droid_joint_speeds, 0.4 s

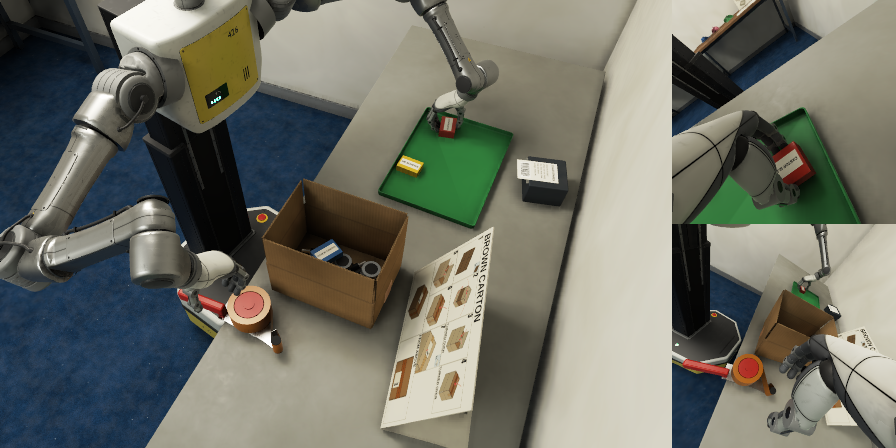R joints 16 72 7 121 106 -99 -41, 462 -422 1083, -2 -17 -98, 11 98 -17, 60, tips 12 13 134, 25 89 135, 6 89 136, -11 89 131. L joints 56 74 -89 81 109 -75 -149, 491 567 808, 18 7 -98, 92 35 19, 47, tips 13 -18 134, 25 -82 135, 6 -82 135, -11 -80 131. Torso joints 782. Base. Camera 964 -682 1992, -36 48 -80, 81 59 -1

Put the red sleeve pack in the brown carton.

[0.00, 0.00, 0.01, 0.00, 0.01, 0.00, 0.00, 0.42, 0.000, 0.000, 0.000, 0.000, 0.000, 0.000, 0.000, 0.000, 0.000, 0.000, 0.000, 0.000, 0.15, 0.14, -0.04, 0.18, 0.05, -0.08, 0.07, 0.69, 0.001, -0.003, 0.000, 0.001, 0.007, -0.001, 0.000, 0.005, -0.001, 0.000, 0.000, 0.000, -0.002, 0.000, 0.000, 0.000]
